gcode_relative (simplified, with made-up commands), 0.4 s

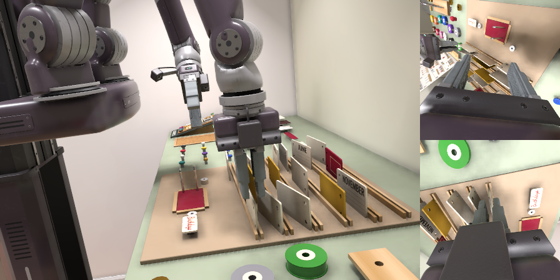R 359 -350 88, 0 -1 -100, -100 3 0, 14. L 291 -42 170, -2 -71 -70, 2 70 -71, 70. Base. Camera 275 -832 292, 5 97 -23, 99 -9 -12

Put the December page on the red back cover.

T1 G91 G1 X0.8 Y2.5 Z-25.0
